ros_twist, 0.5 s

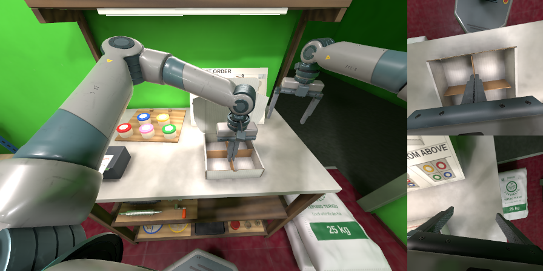R 736 -166 947, 0 0 -100, 0 -100 0, 128. L 507 31 857, 1 -1 -100, -34 94 -1, 1. Base. Camera 136 26 1295, 71 23 -66, 31 -95 0

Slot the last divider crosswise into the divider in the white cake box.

right_twist: {linear: {x: 0.000, y: 0.000, z: 0.000}, angular: {x: 0.00, y: 0.00, z: 0.00}}
right_gripper: {position: 0.128}
left_twist: {linear: {x: 0.000, y: -0.001, z: 0.004}, angular: {x: 0.00, y: -0.02, z: -0.01}}
left_gripper: {position: 0.000}
cmd_vel: {linear: {x: 0.000, y: 0.000}, angular: {z: 0.000}}
